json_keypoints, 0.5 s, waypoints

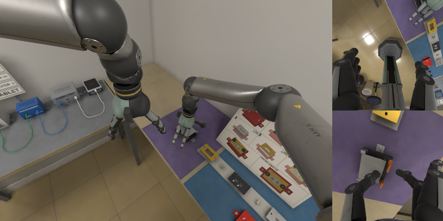R 609 -107 925, 0 0 -100, -87 50 0, 38, tips 0 -29 145, 23 98 134, 0 27 147, -23 101 131. L 402 87 1225, 0 0 -100, 0 -100 0, 126, tips 0 76 145, 23 -74 147, 0 -74 147, -23 -74 147. Base. Camera 137 0 1587, 69 0 -72, 0 -100 0
{"right": {"points": [609.4, -106.9, 1044.6, 633.8, -121.3, 924.5, 583.8, -92.4, 924.7], "thumb": [0.0, -28.7, 145.3], "index": [23.0, 97.5, 133.6], "middle": [0.0, 26.7, 146.8], "ring": [-23.0, 100.8, 130.9]}, "left": {"points": [402.4, 86.6, 1345.1, 402.0, 13.6, 1225.1, 402.0, 159.7, 1225.1], "thumb": [0.0, 75.7, 144.9], "index": [23.0, -74.0, 146.6], "middle": [0.0, -74.0, 146.6], "ring": [-23.0, -74.0, 146.6]}, "base": [0.0, 0.0, 0.000]}

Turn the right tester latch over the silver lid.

{"right": {"points": [604.0, -107.1, 1037.7, 617.6, -120.0, 917.6, 589.1, -93.7, 917.8], "thumb": [0.0, -18.0, 145.3], "index": [23.0, 102.2, 129.0], "middle": [0.0, 17.4, 146.8], "ring": [-23.0, 102.7, 129.1]}, "left": {"points": [402.4, 86.7, 1345.1, 402.0, 13.6, 1225.1, 402.0, 159.7, 1225.1]}}
